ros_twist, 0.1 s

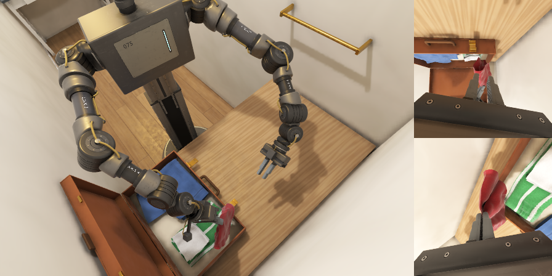R 747 -95 1035, 39 39 -83, -48 -69 -54, 2. L 674 160 1005, 27 -81 -52, 96 17 23, 19. Base. Camera 902 -93 1927, -48 14 -87, 49 86 -14

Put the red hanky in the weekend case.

right_twist: {linear: {x: 0.011, y: -0.007, z: -0.078}, angular: {x: 0.00, y: 0.00, z: 0.00}}
right_gripper: {position: 0.000}
left_twist: {linear: {x: 0.000, y: 0.000, z: 0.000}, angular: {x: 0.00, y: 0.00, z: 0.00}}
left_gripper: {position: 0.019}
cmd_vel: {linear: {x: 0.000, y: 0.000}, angular: {z: 0.00}}
